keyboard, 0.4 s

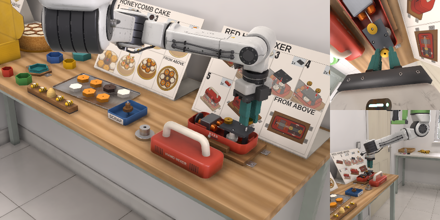R 255 611 1084, 0 100 0, 85 0 52, 24. Base. Camera 722, 2 48 88, 100 -3 0

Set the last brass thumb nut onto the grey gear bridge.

> a1 f6 w1 q1 x23
